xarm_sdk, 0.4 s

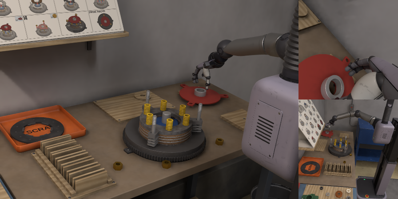R 676 -357 67, 0 0 -100, 100 -9 0, 60, tips 13 3 104, 20 76 106, 5 75 106, -8 33 55. Base. Camera -393 772 676, 71 -57 -41, -60 -80 8
arm.set_servo_cartesian([675.8, -356.8, 66.8, 179.9, 0.1, 84.7])
arm.set_gripper_position(632)
arm.move_thumb(12.6, 3.0, 104.4)
arm.move_index(19.9, 75.9, 105.6)
arm.move_middle(5.4, 75.2, 105.6)
arm.move_ring(-8.4, 33.4, 54.9)
base.move(0.0, 0.0, 0.0)

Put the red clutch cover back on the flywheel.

arm.set_servo_cartesian([676.0, -356.7, 38.1, 179.5, -0.1, 87.0])
arm.set_gripper_position(633)
arm.move_index(19.9, 76.0, 105.5)
arm.move_middle(5.4, 75.4, 105.6)
arm.move_ring(-8.4, 32.6, 54.2)
base.move(0.0, 0.1, 0.0)
